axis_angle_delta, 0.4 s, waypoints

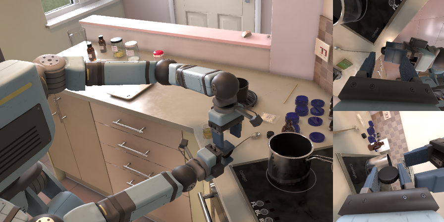R 674 332 137, 43 91 0, 13 -6 99, 44. L 675 334 193, 0 0 -100, -43 -90 0, 60. Camera 994 -487 833, -46 72 -52, 87 47 -11

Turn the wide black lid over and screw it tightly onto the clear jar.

right position: -0.1 0.0 0.0; rotation: 0.43 0.90 0.00 48.1; gripper: 3.8
left position: 0.0 0.0 0.0
